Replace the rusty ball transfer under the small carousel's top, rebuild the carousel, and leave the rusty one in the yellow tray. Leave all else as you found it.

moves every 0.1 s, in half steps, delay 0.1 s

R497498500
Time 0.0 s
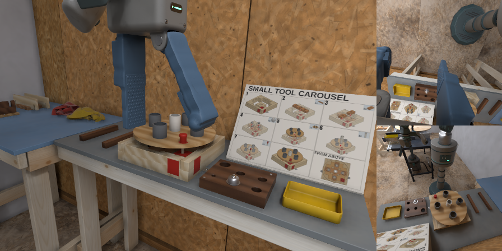C516 R483521320500600500419499558090e421384318

B500496500
B501487500
B502480500
B502483500
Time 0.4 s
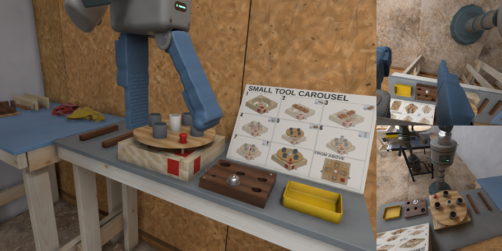C516 R485521319500600500418500558090e423384317

hold
hold
hold
hold
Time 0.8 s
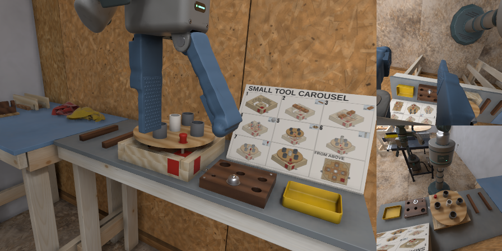C516 R488521317500600500418500558090e427384315

hold
hold
hold
hold
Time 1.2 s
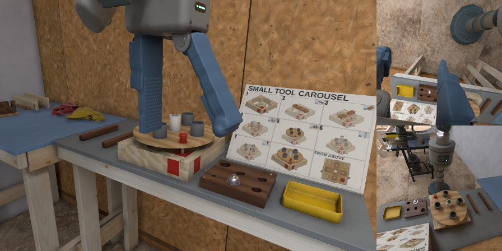C516 R489521317499600501419499558090e427384315

hold
hold
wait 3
R497496500e494506499
Re492510499
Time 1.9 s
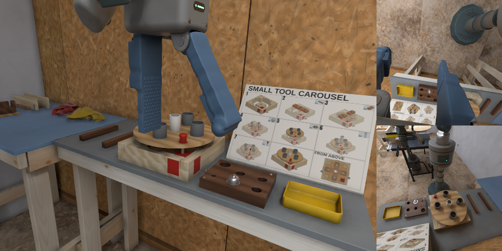C516 R489521317500600500419499558090e427384315

Re489512499
Re489512499
Re487516500
Re484518500
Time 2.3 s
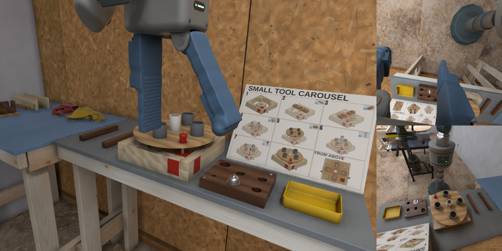C516 R489521317500600501419499558090e425386315

Re483520498
Re482522500
Re480524498
Re479526500
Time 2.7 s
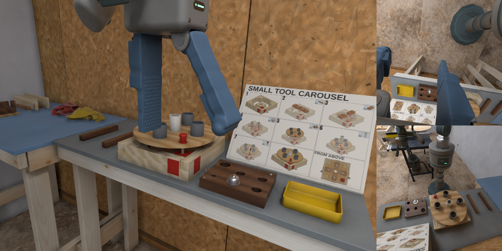C516 R489521317500600501418499558090e421390315

Re479528500
Re479530500
Re479532500
Re479534500
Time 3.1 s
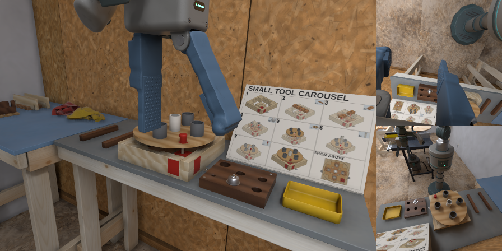C516 R489521317500600501418499558090e416395315

Re479534500
R499496498e479534500
Re480536498
Re480536498
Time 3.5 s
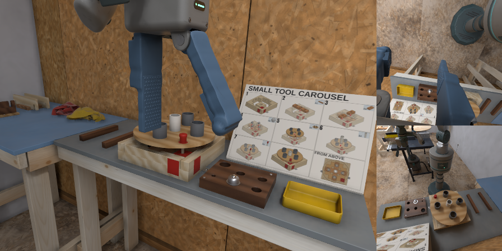C516 R489521317500600501418499558090e411402315

Re482536500
Re482536500
Re484538500
Re484538500
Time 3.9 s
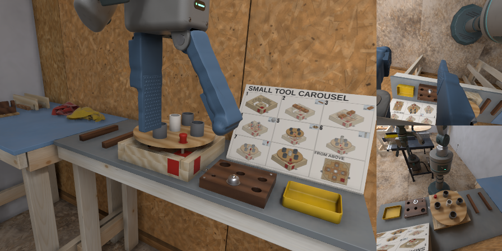C516 R489521317500600501418499558090e405411314

Re484538500
R499498498e486538499
Re487540500
Re487540500
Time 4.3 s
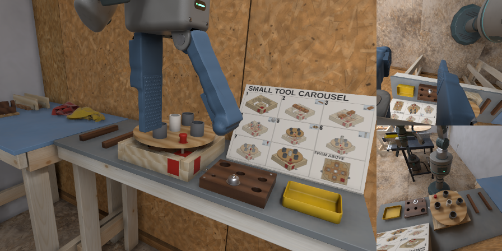C516 R489521317500600501418499558090e402418314

R497498500e487540500
Re489540499
Re490540501
Re490540501
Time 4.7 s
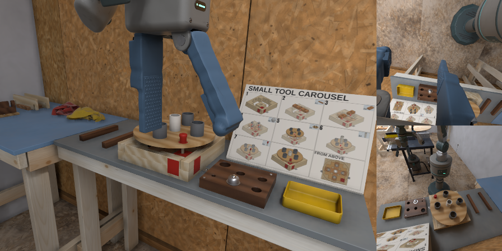C516 R489521317500600501418499558090e399424314

Re492540499
Re494536499
R499500498e496530501
Re497526500
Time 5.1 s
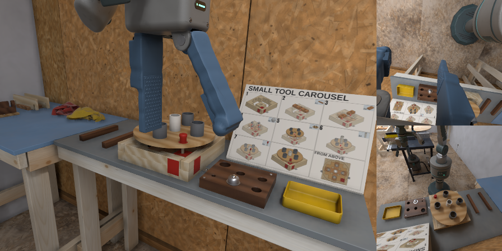C516 R489521317500600501418499558090e397434314

Re498522501
Re498518501
hold
Re500510500
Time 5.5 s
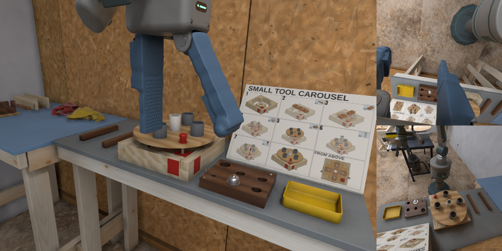C516 R489521317499600501418499558090e396437314

R497498500
hold
hold
hold
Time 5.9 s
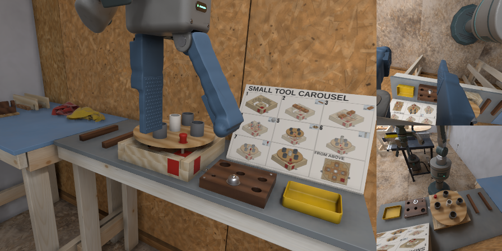C516 R489521317499600501418499558090e396438314

R497502518502502499500
R496506539503506497500
R495512566505508496500
R495516585508508494460
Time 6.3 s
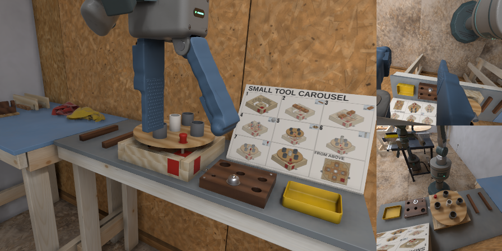C516 R489522324501600502420499560090e396438315

R495518600509510492460
R496518608511512491460
R496520610514514491464
R497522609515514490500
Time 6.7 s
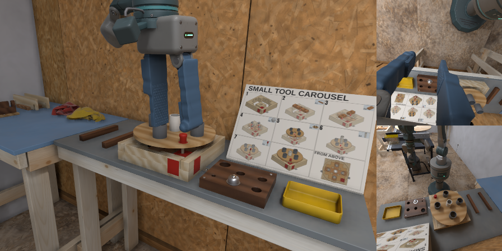C516 R489526343506600507425500566050e395438318

R499522611515514490500
R499522611515514490500
R499522611515514490500
R499522611515514490500
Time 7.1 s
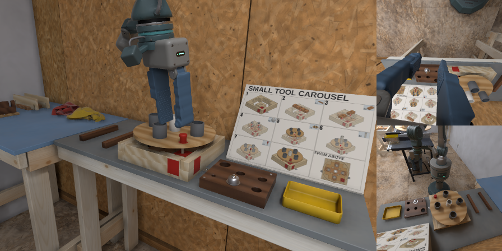C516 R489531365513598515432498573040e396438322

R499524611515516490500
R500526609515516490500
R500526609515514490500
R502526608517512489500
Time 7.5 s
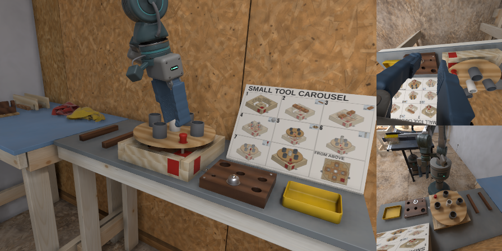C516 R490537388521595521440496580040e399440328

R502530608515512490500
R503534604514512491500
R507536599514512491500
R508538587512510493500
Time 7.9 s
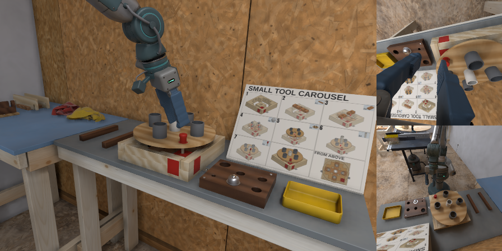C516 R491544409529592526448492585040e404443337

R508534566510508494500
R507530543506506495500
R505518522505502496500
R503510510503500497500
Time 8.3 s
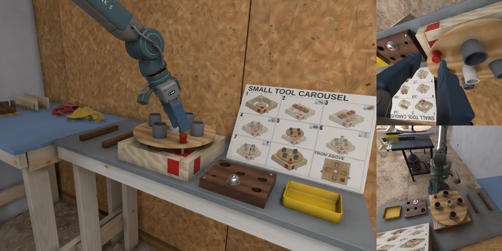C516 R493551422534589529452490587040e409447346

hold
hold
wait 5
R496496498
R496494498
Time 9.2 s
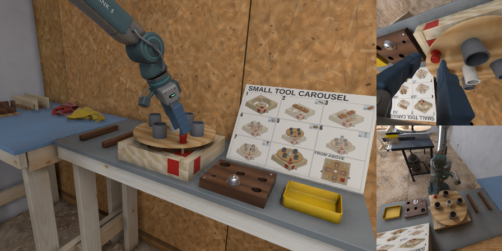C516 R493552422535589530452490587040e409448347

hold
hold
hold
R504512507
R510528515
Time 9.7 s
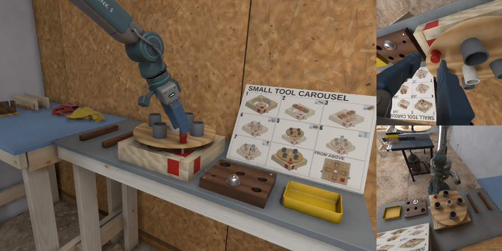C516 R493552422535589530452490587040e409448347

R514540517501500502500
R513538513
R509524505
R505510503
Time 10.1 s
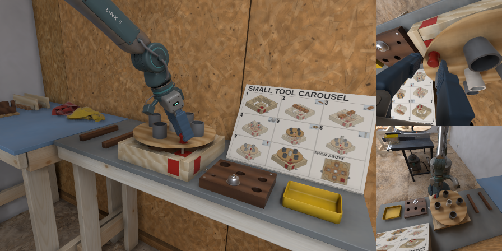C516 R496559425534589530452489587040e414452351

R500502500
hold
hold
R499496498502500499460
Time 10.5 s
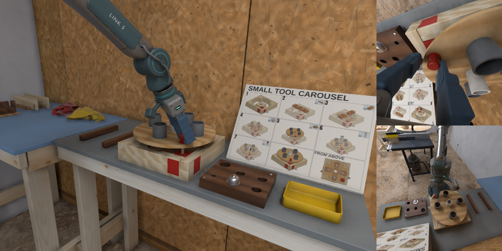C516 R497561426534589530452489587040e415453352

hold
R499498498
hold
hold
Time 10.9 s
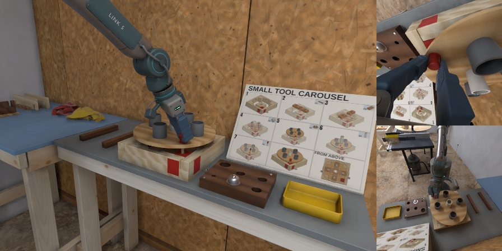C516 R497561426535589531452488587024e415453352

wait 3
R497478500
R497456500
R499432498
R499424498
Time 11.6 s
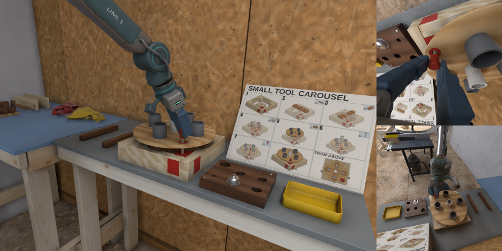C516 R497553426535589531452488587024e412451350

R502428496498502501500
R509442492
R528470477499506498500
R545496460499508498500
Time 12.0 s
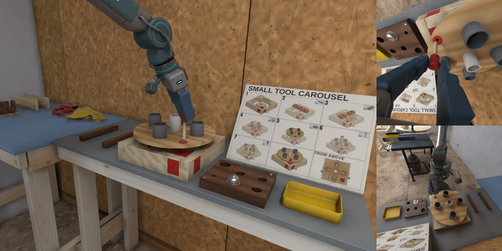C516 R498542425534589530453489588024e410449347

R562524443500512500500
R571542435500514500500
R571556435499516498500
R562558443499516498500
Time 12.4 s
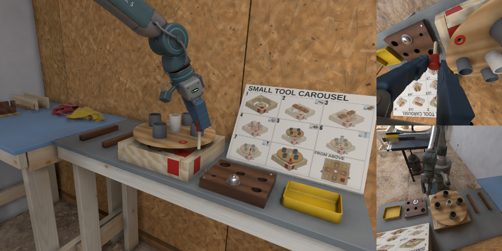C516 R513550412537589526462489592024e418452346

R545552457499512498500
R528542471499508498500
R513526484
R504514492
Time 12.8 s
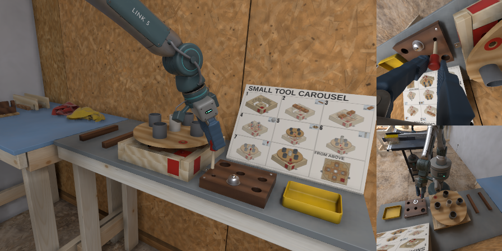C516 R521560405539589523468490594024e425456346

hold
hold
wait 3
R498508501504502499500
R498518501507502496500
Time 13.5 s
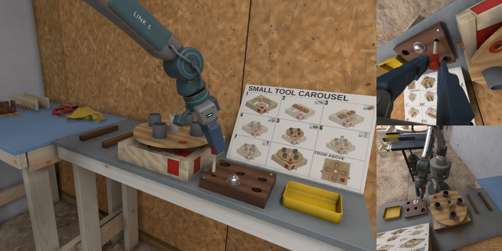C516 R521560405539589523468490594024e425456346

R498524501506500498500
R497522500
R497528500
R497534500
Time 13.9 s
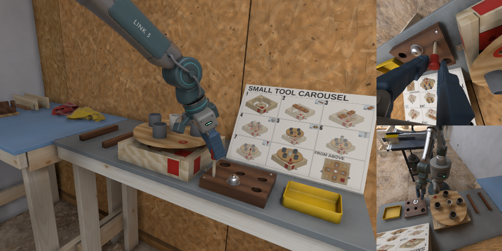C516 R521565405540588526468487594024e427457347

R497528500
R497516500
hold
hold
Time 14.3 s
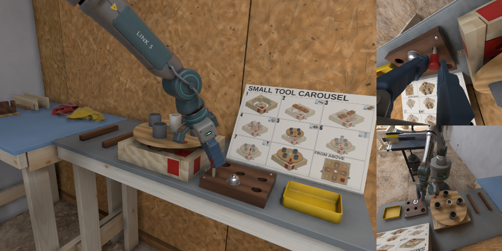C516 R521571405540588526468487594024e429459348

R496500498500500500512
hold
hold
hold
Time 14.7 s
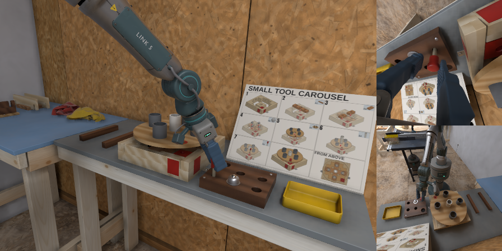C516 R521572405540588526468487594036e429459348

hold
hold
R497478503
R495460504
R489438509499496498500
